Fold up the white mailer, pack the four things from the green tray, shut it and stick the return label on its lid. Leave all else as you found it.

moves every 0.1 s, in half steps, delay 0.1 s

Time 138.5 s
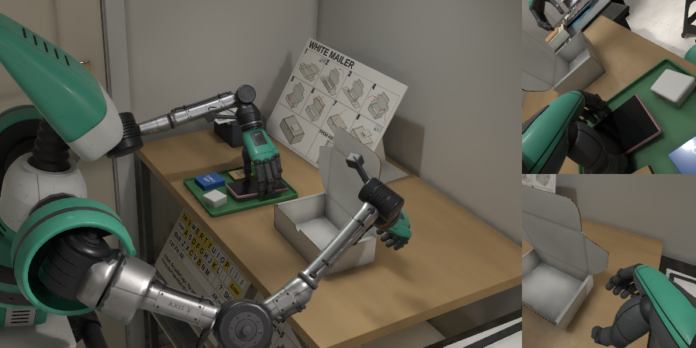C529 R558723582464586535582512556060t515509624i521585625m504585625r487585622l472587609e494719510 L501748683500600500456500590067t515495624i521412625m504412625r488414622l473415609e416712676

L494468501t500484500r500502500l500501500
L496488501m500505499
hold
hold
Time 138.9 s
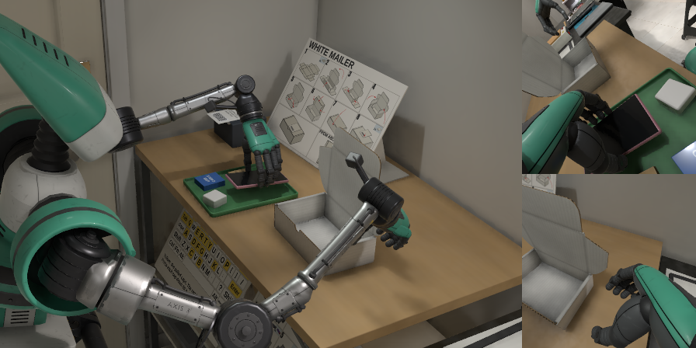C529 R558723582464586535582512556060t515509624i521585625m504585625r487585622l472587609e494719510 L501743684500600500456500590067t515494625i521412625m504412625r488415622l473416609e417710676

L499480494500496500500
L501458484500488500500
L509448460500472500500
L520450436500456500500
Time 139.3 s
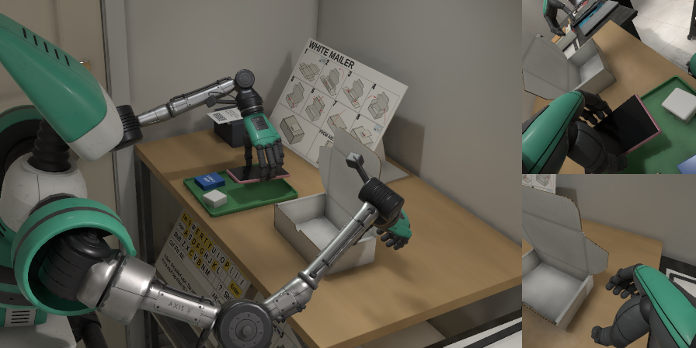C529 R558723582464586535582512556060t515509624i521585625m504585625r487585622l472587609e494719510 L503736679500600500447500585067t515494625i521412625m504412625r488415622l473417609e415710677

L524452425500448500500
L524454425500446500500
L526462425498446498500
L528468426498446498500
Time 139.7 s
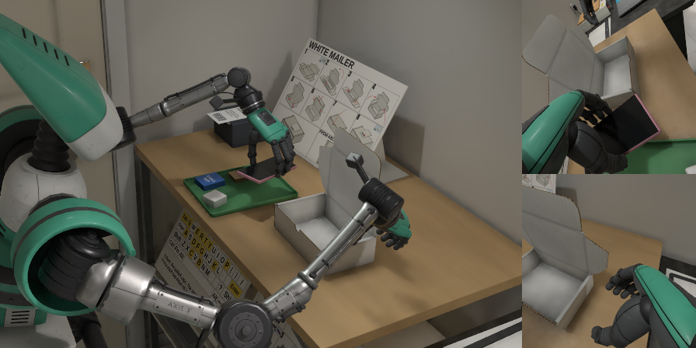C529 R558723582464586535582512556060t515509624i521585625m504585625r487585622l472587609e494719510 L508727665499600501421499561067t515494625i521412625m504412625r488415622l473417609e412712679

L532478428498446500500e534488484
L539486429500446500500
L543494430500446498500
L546502433500446498500
